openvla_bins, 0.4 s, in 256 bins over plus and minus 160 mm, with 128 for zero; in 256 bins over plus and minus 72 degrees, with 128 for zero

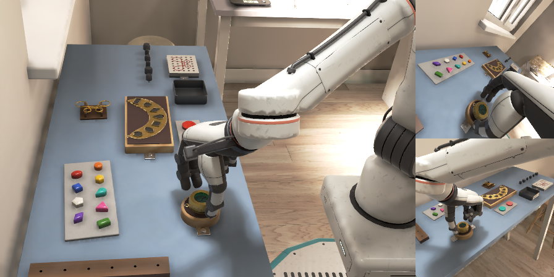R -13 104 950, -9 82 57, -44 -55 71, 62, tips 21 24 177, 34 108 178, 9 108 178, -14 57 92, -31 56 82. Base. Camera 684, 8 -81 -57

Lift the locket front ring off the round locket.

128 128 129 122 195 176 115 128 128 128 128 128 128 128 128 128 128 128 128 128 127 130 128 128 128
